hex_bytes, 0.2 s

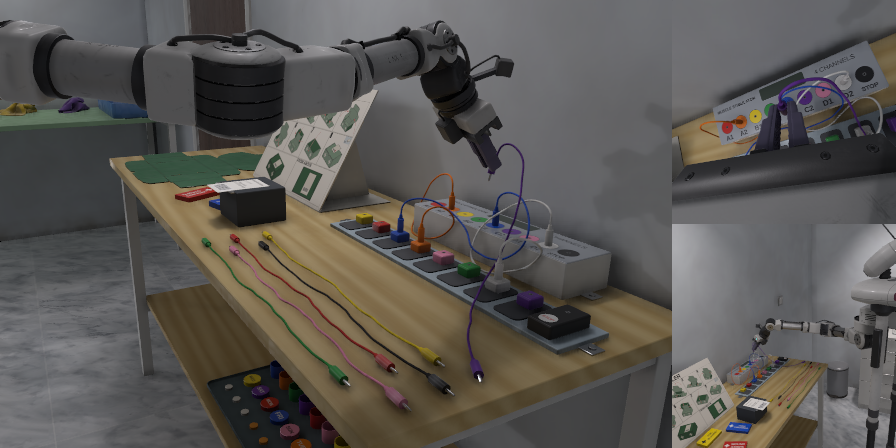R 254 187 958, 53 80 29, 34 12 -93, 10. Base. Camera 368, 0 30 96, 100 0 0

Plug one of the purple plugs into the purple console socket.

7F68CE96D807904688FFF800800800
